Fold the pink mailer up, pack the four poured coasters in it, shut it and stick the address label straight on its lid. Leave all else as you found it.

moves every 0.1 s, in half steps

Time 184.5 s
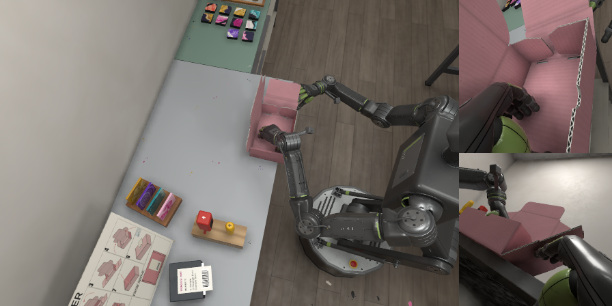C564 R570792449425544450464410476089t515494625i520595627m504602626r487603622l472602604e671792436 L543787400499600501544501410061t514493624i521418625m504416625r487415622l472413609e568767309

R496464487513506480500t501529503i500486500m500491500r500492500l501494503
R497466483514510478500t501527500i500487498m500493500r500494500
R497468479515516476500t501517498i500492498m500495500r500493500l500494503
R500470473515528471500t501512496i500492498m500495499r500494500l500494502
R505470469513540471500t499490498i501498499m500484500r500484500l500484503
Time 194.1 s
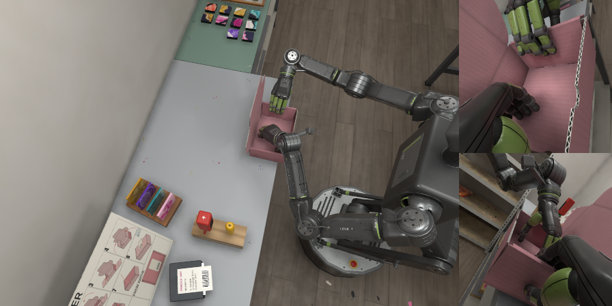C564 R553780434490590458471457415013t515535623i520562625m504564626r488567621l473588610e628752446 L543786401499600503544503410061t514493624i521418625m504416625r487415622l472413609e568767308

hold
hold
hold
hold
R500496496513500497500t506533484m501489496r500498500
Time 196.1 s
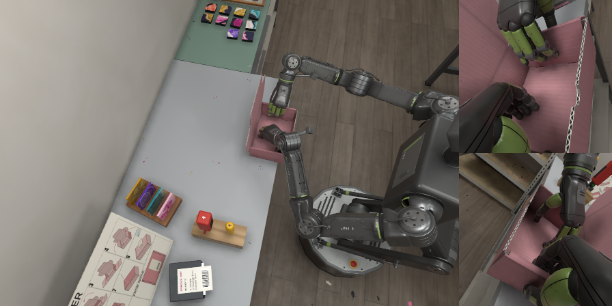C564 R553782434497600494469494405011t516535623i520560624m504562625r488563621l473588610e628750446 L543787400499600501544501410061t514492624i521417625m504415625r487415622l472413609e568767309

R503514504476502503500t505534482i500487495r500497500
R501512503478500504500
R502508501478500504500
R502506501478500504500t505531485i499485495m500491497r500494498
R503504499478500504500
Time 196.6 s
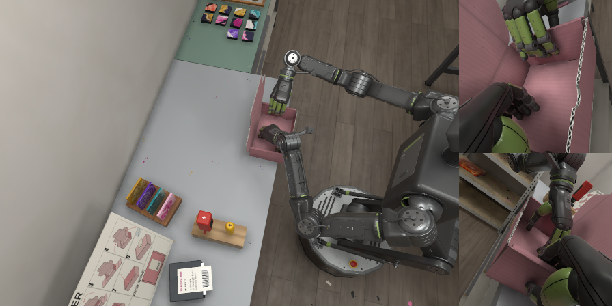C564 R553782435493597476470475408007t516539622i521560624m504562625r488563622l473588610e629752447 L543787401500600501544501410061t514492624i521418625m504416625r487415622l472413609e568767309

R501502498478500504500
R502498496478500504500i499486495m501491496r500496499
R502496496479500505500
R500496496487500504500
hold
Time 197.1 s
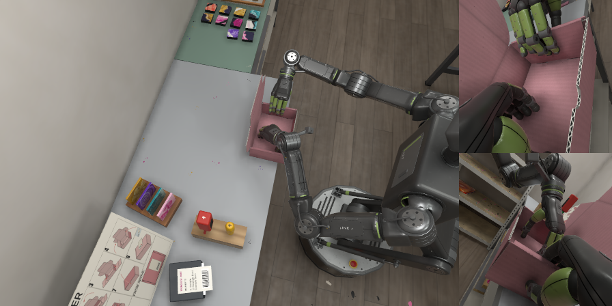C564 R553782435490591460471459413004t516540621i521559625m505560625r487563622l473588610e628752446 L543787401500600501544501410061t514493624i521418625m504416625r487415622l472413609e568767309

hold
R497498492515502497500
R498500490530500493500
R499502488537500490500
R497506487539502489500
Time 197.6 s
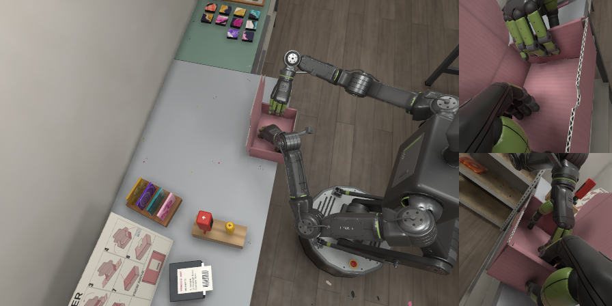C564 R553782435495598482470481407004t516540622i521558625m505560625r487562621l473588610e629752446 L543787401499600501544501410061t514492624i521418625m504416625r487415622l472413609e568767309

R498510490539502489500
R498512490537500490500t503521490i499489496m500493497
R499516493522500493500t501508497i500497499m500498499r500499500l500501500
R501516498t500499500i500502501m500502501r500502500
R502512501498500499500t500498500i500504501m500504501r500505501l500503499
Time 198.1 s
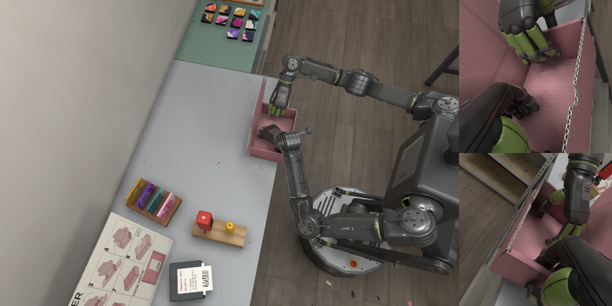C564 R553783434500600502469502405007t516537622i521559625m505560625r487562621l472589609e628750446 L543787400499600501544501410061t514492624i521417625m504415625r487415622l472413609e568767309

R502502501496500500500t500496500i500506500m500506501r500506500l500505498
R502468501t500488501i500512500m500510500r500508500l500507497
R503438504498502499500t499485501i500510500r500506500l500504498
R505428507497502501500t499490502l500499500
R507436513495502502500r500502500l500496502
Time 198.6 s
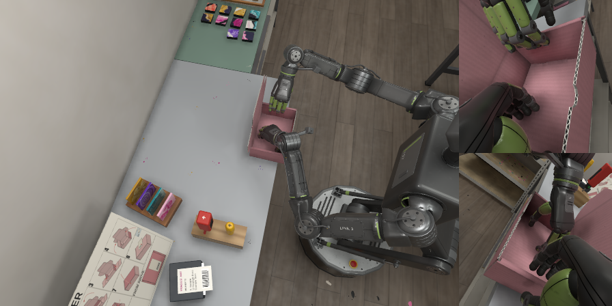C564 R554771435499600499468499405033t515523624i521571625m505571625r487571621l472593607e627746447 L543787400500600501544501410061t514492624i521417625m504416625r487415622l472413609e568767309

R511462522492504503500l500493502
R514490525490506502500m499500500
R511510517493504501500l500494501
R504516506l500492500
R500518500l500489500
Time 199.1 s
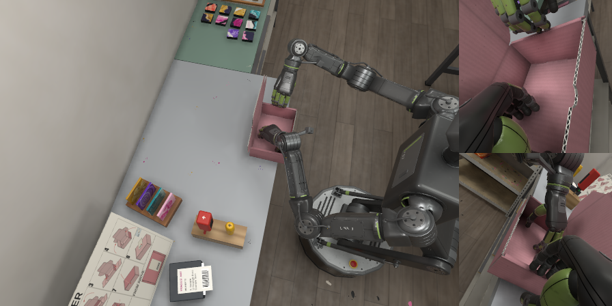C564 R556770439497600493466493406033t515523625i521571625m504571625r487572621l472582609e630746450 L543787400500600501544501410061t514492624i521417625m504416625r487415622l472413609e568767309

R499520497l500491500
R500530500l500494500
R499536502i500501501
R501536503
Ri500502502m501502502
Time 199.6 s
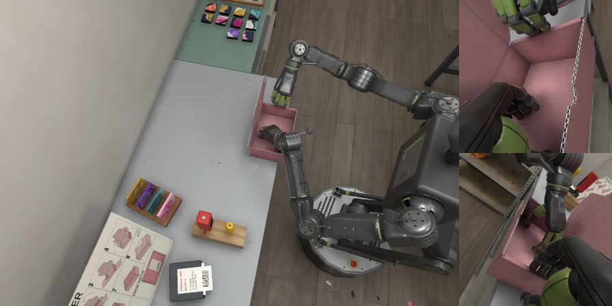C564 R556770439495600491466490407031t515523625i521569624m504570624r487572621l472574609e630747450 L543787400499600501544501410061t514491624i521416625m504414625r487415622l472413609e568767309

Ri500503502
hold
R500530504i500504502m500503502
R501508507505504494500
R501484512505510491500t500494500i500509501m500508501r500505500l500505500
R505468525500524487500t500484500i500522499m500515501r500514501l500516500e506478514
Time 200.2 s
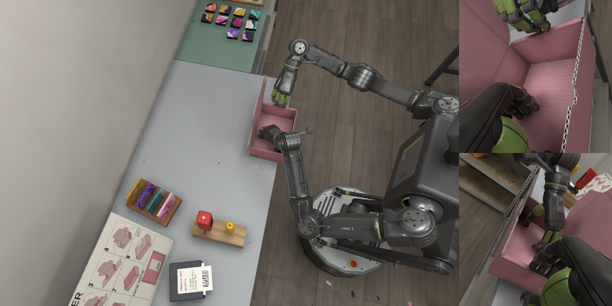C564 R556770440498600492464492407034t515523625i521572627m504573626r487572621l472574609e630746450 L543787400499600501544501410061t514492624i521417625m504415625r487415622l472413609e568767309

R513460540494540481500i500515499m500516499r500514500e517474524
R517464554491552478500t500489500i500507499m500509499r500510500
R517470558488556476500m500502499
R510476555482558477500
R501482546477558479500r500501500
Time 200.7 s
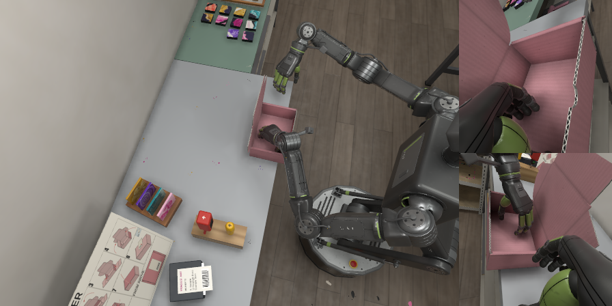C564 R560760454512597479423495436066t515506625i521587626m504587625r487587622l472590609e635741456 L543787401500600501544501410061t514492624i521418625m504416625r487415622l472413609e568767309

R491488536471556483500
R484492528466554487500
R479496523463554493500
R476496521461554493500
R477496519461554493500
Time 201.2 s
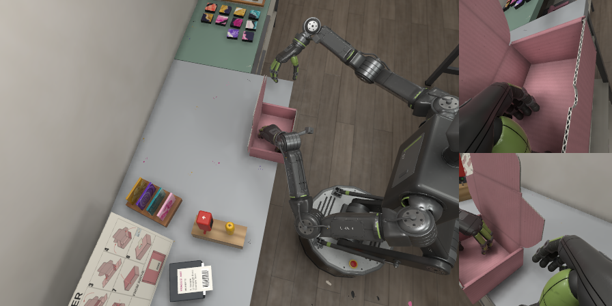C564 R555758461503583444401493485066t515506625i521587626m504587625r487588622l472590609e639744458 L543787401500600501544501410061t514492624i521418625m504416625r487415622l472413609e568767309

R476498517462554492500
R467498508465550493500
R456498493473546495500
R450498466484534496500
R454498441494520499500e499524488
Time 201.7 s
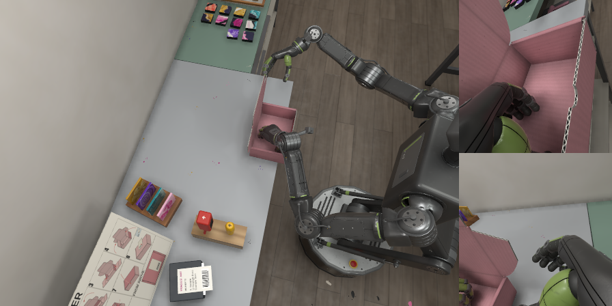C564 R544757459478565427404500529066t515506625i521587626m504587625r487588622l472590609e642753457 L543787401499600501544501410061t514492624i521418625m504416625r487415622l472413609e568767309

R477498435500510500500
R508500446
R534498464
R549498475
R549498474499502502500
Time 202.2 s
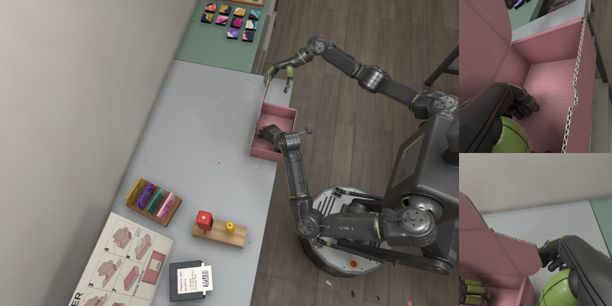C564 R546757448474565428406500534066t515506625i521588625m504588625r487588622l472590609e649760458 L543787401500600501544501410061t514492624i521418625m504416625r487415622l472413609e568767309

R541498463500506500500
R532498451500512500500
R521498441500518500500i500496500m500498500
R509498439500524500500i501495500m500499500
R497498440500526500500i501495500
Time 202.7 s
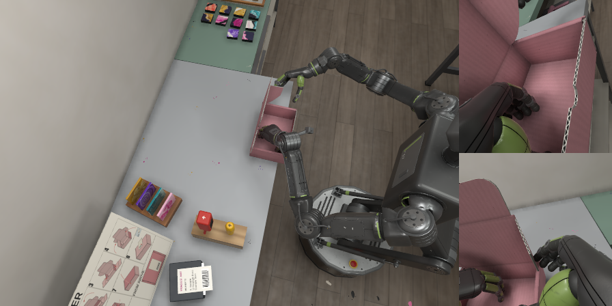C564 R555757435463565433412499548067t515506625i520589625m504587625r487588622l472590609e659766459 L543787401499600501544501410061t514492624i521418625m504416625r487415622l472413609e568767309

R490500445498528499500i501495500
R488500458498524499500
R497500501501498498500i501495501
R506500550501470498500
R505500579500460500500
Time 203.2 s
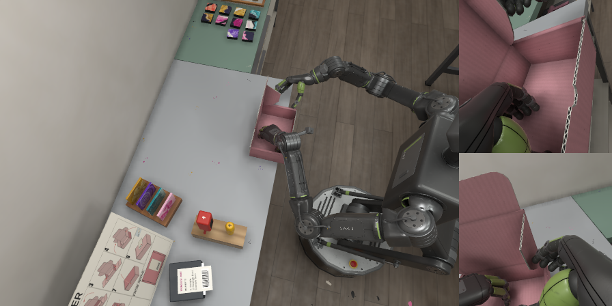C564 R554757432460565435415501552064t515506625i521584626m504587625r487588622l472590609e659767459 L543787400500600501544501410061t514492624i521417625m504415625r487415622l472413609e568767309

R502498584499460502500i501499500
R516496587499472502500i500501500
R532496582499486502500i500503500
R526498549
R510500516
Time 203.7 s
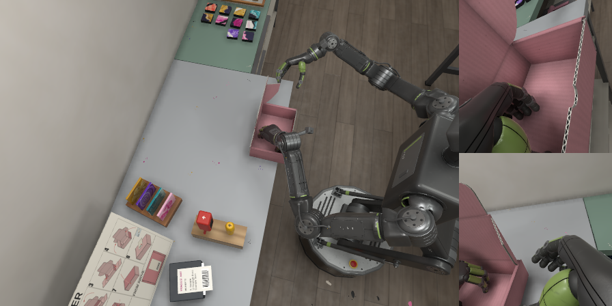C564 R559757453474564427406500533065t515506625i521586626m504587625r487588622l472590609e660761463 L543787401499600501544501410061t514492624i521418625m504416625r487415622l472413609e568767309

hold
hold
hold
hold
R500498496
hold
